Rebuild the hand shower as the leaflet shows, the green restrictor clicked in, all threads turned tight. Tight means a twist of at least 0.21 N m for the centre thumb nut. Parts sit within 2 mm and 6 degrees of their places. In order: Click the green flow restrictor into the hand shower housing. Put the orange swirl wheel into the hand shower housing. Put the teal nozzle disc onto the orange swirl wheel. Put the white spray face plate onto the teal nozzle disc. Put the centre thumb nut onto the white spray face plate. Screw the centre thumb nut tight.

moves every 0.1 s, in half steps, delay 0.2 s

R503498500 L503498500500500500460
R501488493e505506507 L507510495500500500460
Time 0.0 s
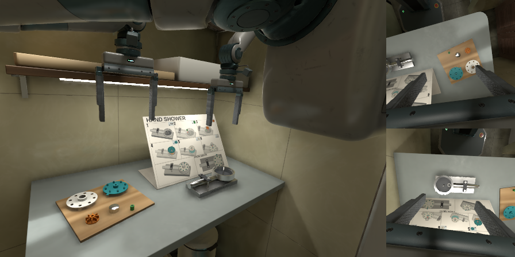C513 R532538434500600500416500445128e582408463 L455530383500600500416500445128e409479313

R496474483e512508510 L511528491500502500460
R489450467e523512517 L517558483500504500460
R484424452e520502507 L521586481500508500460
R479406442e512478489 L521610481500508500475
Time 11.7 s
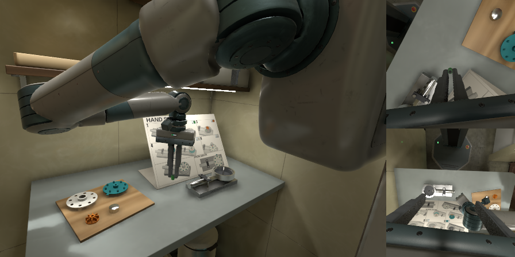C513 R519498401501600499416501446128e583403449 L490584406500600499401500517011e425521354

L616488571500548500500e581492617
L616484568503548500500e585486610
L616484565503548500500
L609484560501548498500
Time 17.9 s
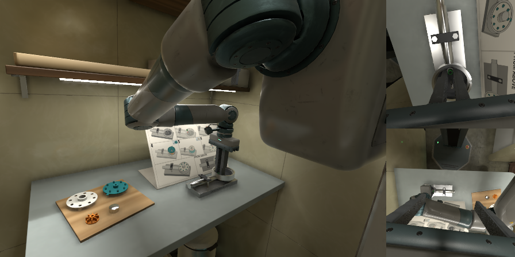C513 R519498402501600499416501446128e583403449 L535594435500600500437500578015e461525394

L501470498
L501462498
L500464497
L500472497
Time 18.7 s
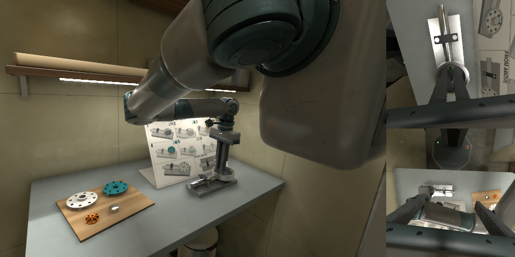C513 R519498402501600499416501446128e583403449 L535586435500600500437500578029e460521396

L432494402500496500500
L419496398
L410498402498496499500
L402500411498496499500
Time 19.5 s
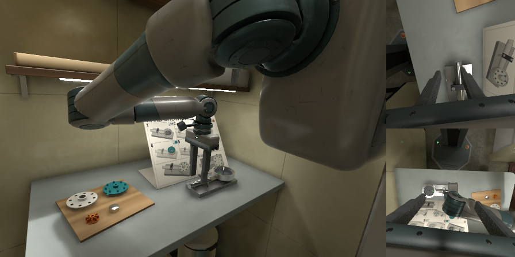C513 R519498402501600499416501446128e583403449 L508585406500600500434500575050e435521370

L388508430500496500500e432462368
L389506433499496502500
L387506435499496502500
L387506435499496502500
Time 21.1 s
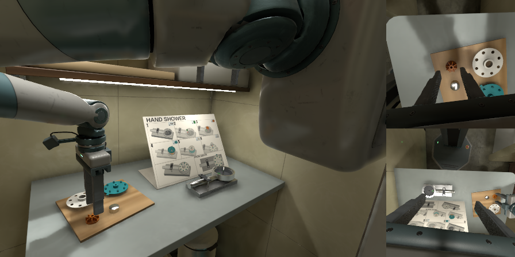C513 R519498401501600499416501446128e584403449 L436592365500600500428500569050e413497289

hold
hold
hold
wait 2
L504496501
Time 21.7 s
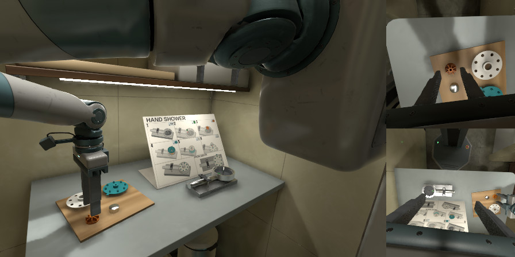C513 R519498401501600499416501446128e584403449 L435592365500600500428500569050e413496288

hold
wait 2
L503500500
L501510498
L501520498
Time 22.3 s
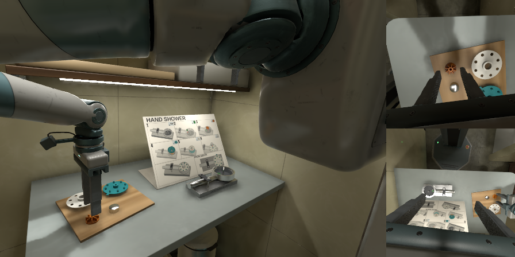C513 R519498402501600499416501446128e584403449 L435592365500600500428500569050e413496288

L503530497
L504532498
L503532500
L502528501
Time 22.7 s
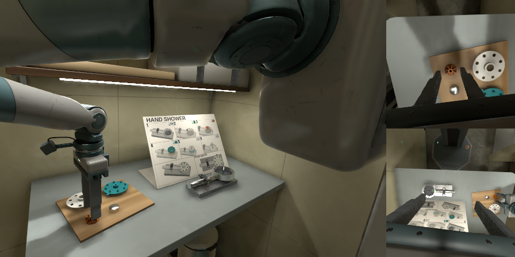C513 R519498402501600499416501446128e584403449 L435596365500600500428500569050e413497289

L503518500
hold
hold
L501498498500500500460
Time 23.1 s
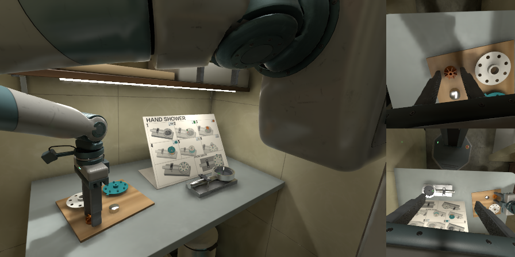C513 R519498402501600499416501446128e584403449 L435600365500600500428500569050e413499290

L501498498500500500460
L503498500500500500467
L503498500
hold
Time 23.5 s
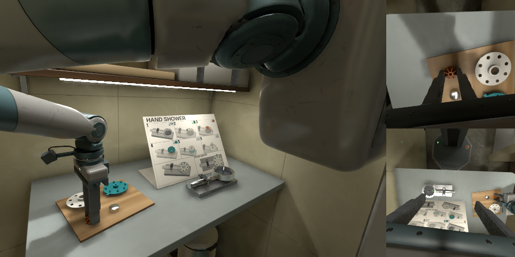C513 R519498402501600499416501446128e584403449 L435601365500600500428500569031e413499290

hold
L503486500
L503470500
L509440505500498500500
L522420511500496500500
L546416526
L571428543499494502500
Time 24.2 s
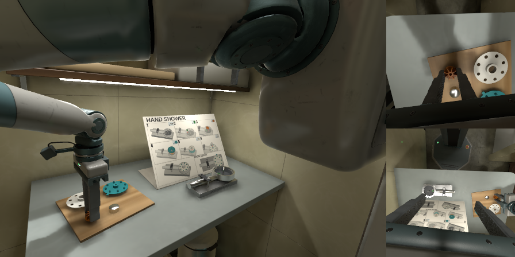C513 R519498402501600499416501446128e584403449 L435596365500600500428500569031e413498289

L594456557499494502500e487518592
L607480566498492499500e490530616
L613498571498494499500
L613504571500494500500
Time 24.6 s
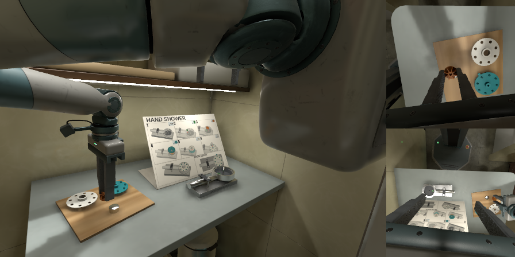C513 R519498401501600499416501446128e584403449 L445584371499600500425499567031e412497296

L614506569500494500500
L614504569501492498500
L615504572501492498500
L613502574501492498500
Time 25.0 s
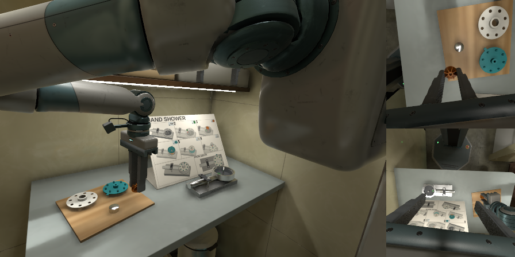C513 R519498402501600499416501446128e584403449 L464584384499600499423500564031e412505319

L613502574500494500500e550538641
L613500574500494500500
L612496575502494501500
L611492577503494500500
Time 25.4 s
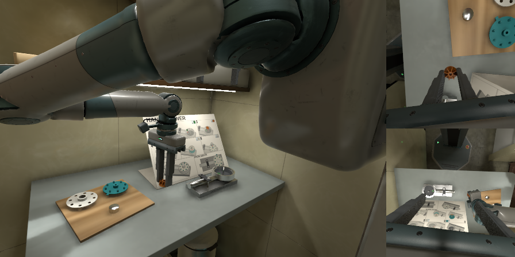C513 R519498402501600499416501446128e583403449 L484585396500600499420501560031e419514343

L609488578503492500500
L608488580501492498500
L607488581500492500500
L605486580500494500500
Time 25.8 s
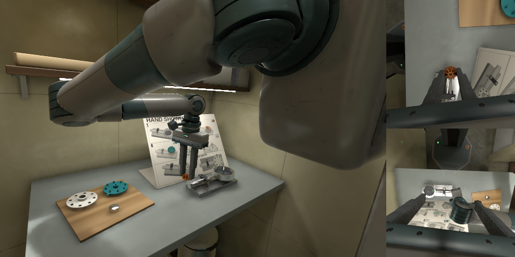C513 R519498402501600499416501446128e583403449 L502585410500600500418500557031e431519366

L607486578500494500500
L605488577503494500500
L599492575503494500500e593498579
L590494567503494500500e585494567
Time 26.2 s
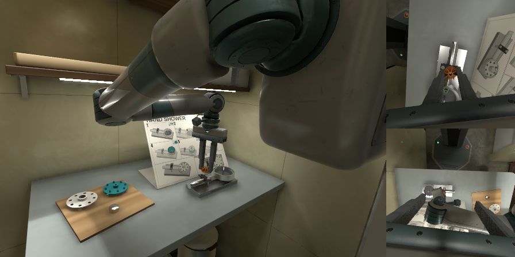C513 R519498402501600499416501446128e583403449 L521583424500600499415500553031e447521385

L569498551501494498500
L549502535501494498500
L526504519
hold
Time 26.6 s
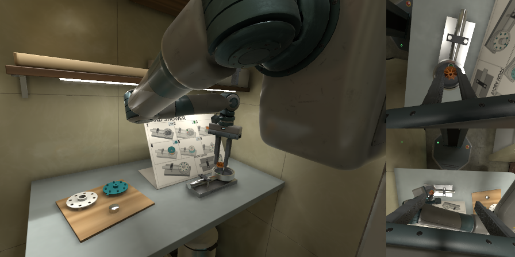C513 R519498402501600499416501446128e583403449 L536582436500600499413500550031e462520397

hold
hold
hold
hold
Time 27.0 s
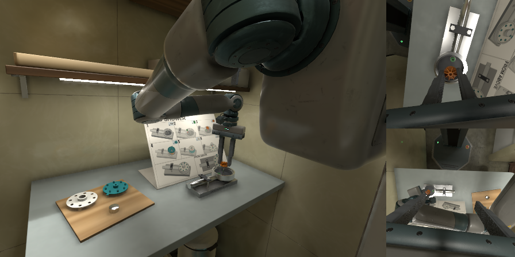C513 R519498402501600499416501446128e583403449 L540582439500600500413500548031e465521399

hold
L500498497
L498500496
hold
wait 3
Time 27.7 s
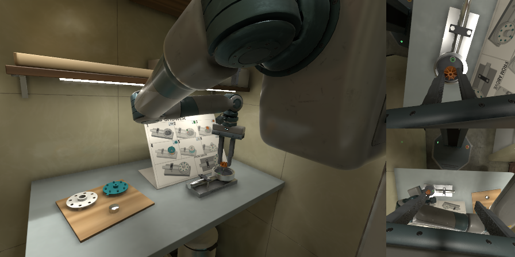C513 R519498402501600499416501446128e583403449 L539583439500600500413500549031e465521399

hold
L501502498
L501506498
L501510498
L500512497
L500512497
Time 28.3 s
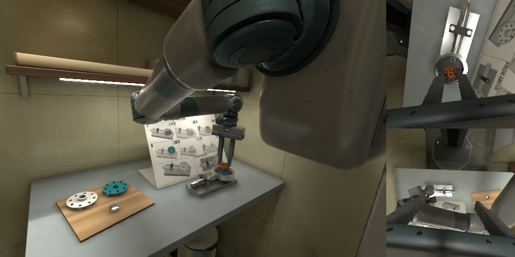C513 R519498402501600499416501446128e583403449 L539583439500600500413500549031e465521399

L500512497
L501512498
L501514498
L501514498
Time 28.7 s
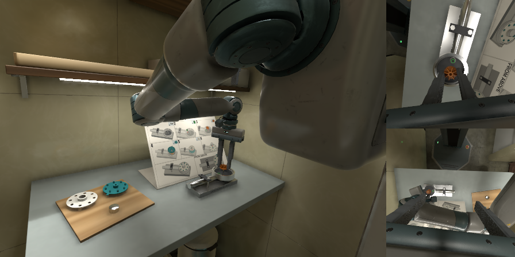C513 R519498402501600499416501446128e583403449 L539586439500600500413500549031e465522398

L500514497
L500512497
L500512497
L500512497
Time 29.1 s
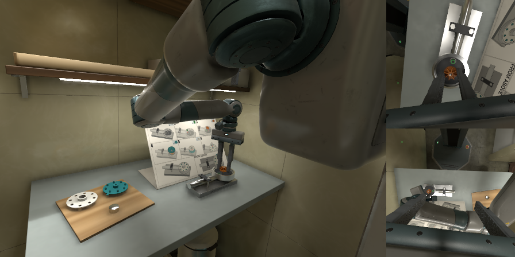C513 R519498402501600499416501446128e583403449 L539588439500600500413500549031e466524398

L500512497
L500512497
L500514497
L500514497
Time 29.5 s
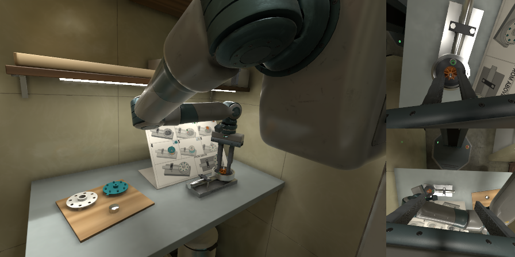C513 R519498402501600499416501446128e583403449 L539591439501600500413500549031e466525397

L500514497
L500512497
hold
hold
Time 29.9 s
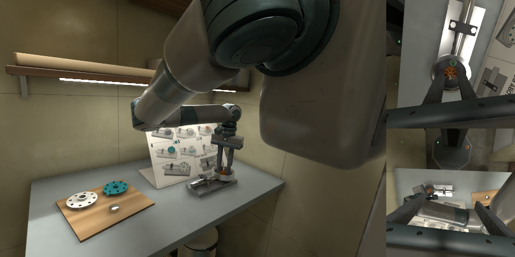C513 R519498402501600499416501446128e583403449 L539593439501600500413500549031e466526396

L500500497
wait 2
L500500497499500502510
L500500497499500502508
hold
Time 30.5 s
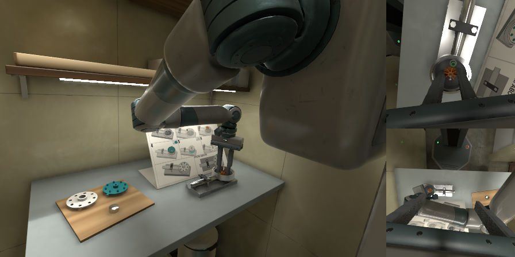C513 R519498402501600499416501446128e583403449 L539594439500600500413500549031e466527396

hold
L501488498
L501472498
L501452498
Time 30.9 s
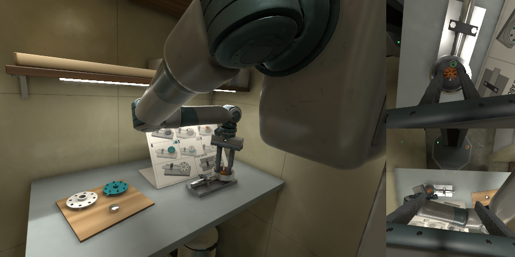C513 R519498402501600499416501446128e583403449 L539594439500600499413500549039e467527396

L501438498
L491440492500492500489
L473454477500476500500
L452472464500462500500
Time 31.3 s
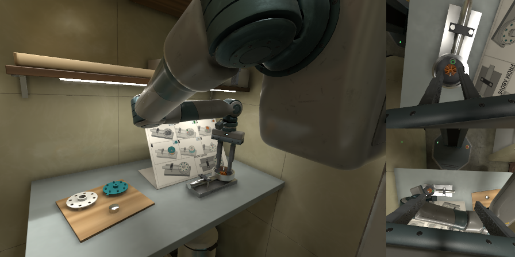C513 R519498402501600499416501446128e583403449 L539586439500600499413500548039e466524398

L437486454500454500500
L432494450500452500500
L429500447500450500500e436512442
L431500449500450500500
